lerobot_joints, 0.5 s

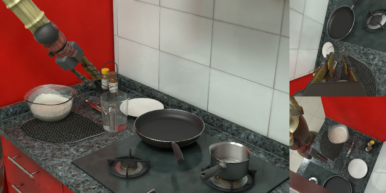R joints -25 -20 55 109 103 10 -47, 495 270 257, 48 41 -78, -31 -75 -59, 30. Torso joints 393. Camera 771 -1302 898, -5 91 -41, 100 5 0
{"j1.pos": -24.9, "j2.pos": -19.7, "j3.pos": 55.2, "j4.pos": 108.6, "j5.pos": 102.7, "j6.pos": 10.2, "j7.pos": -46.5, "grip.pos": 23, "t1.pos": 393.3}

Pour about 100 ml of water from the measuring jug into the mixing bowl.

{"j1.pos": -42.8, "j2.pos": -27.2, "j3.pos": 86.6, "j4.pos": 83.9, "j5.pos": 96.3, "j6.pos": -20.5, "j7.pos": -54.1, "grip.pos": 20, "t1.pos": 393.3}
